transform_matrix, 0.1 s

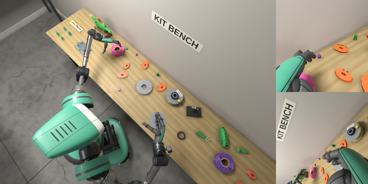R 464 -78 387, -28 96 4, 86 26 -43, 96, tips 15 -12 123, 21 106 124, 4 106 125, -13 107 122, -28 104 102. L 406 636 150, 3 -53 -85, -99 -10 2, 96, tips 15 36 106, 21 -130 107, 4 -130 108, -13 -131 104, -31 -125 84. Base. Camera 347 -201 1228, 12 34 -93, 94 -35 -1
right matrix: 0.428 0.861 -0.276 0.464 0.087 0.265 0.960 -0.078 0.900 -0.435 0.039 0.387; gripper: 0.096; thumb: 0.015 -0.012 0.123; index: 0.021 0.106 0.124; middle: 0.004 0.106 0.125; ring: -0.013 0.107 0.122; little: -0.028 0.104 0.102
left matrix: 0.096 -0.995 0.035 0.406 -0.844 -0.100 -0.527 0.636 0.528 0.021 -0.849 0.150; gripper: 0.096; thumb: 0.015 0.036 0.106; index: 0.021 -0.130 0.107; middle: 0.004 -0.130 0.108; ring: -0.013 -0.131 0.104; little: -0.031 -0.125 0.084
base: 0.000 0.000 0.000

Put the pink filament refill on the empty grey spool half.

right matrix: 0.426 0.861 -0.276 0.463 0.087 0.264 0.961 -0.077 0.900 -0.434 0.038 0.388
left matrix: 0.095 -0.995 0.037 0.406 -0.845 -0.100 -0.526 0.636 0.527 0.019 -0.850 0.151; thumb: 0.015 0.037 0.106; little: -0.030 -0.124 0.084
